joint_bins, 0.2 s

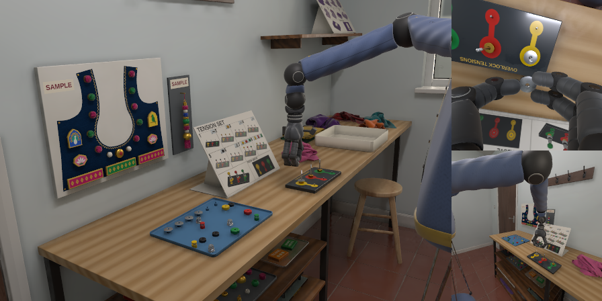R joints 105 55 -122 97 -69 6 31, 759 -462 91, 0 0 -100, -18 98 0, 15, tips 0 -21 159, 15 17 160, -15 17 160. Torso joints 725. Camera 3 915 581, 61 -75 -26, -78 -62 -4

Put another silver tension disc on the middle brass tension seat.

132 140 123 128 129 127 131 20 128 128 128 128 128 128 128 128 128 129
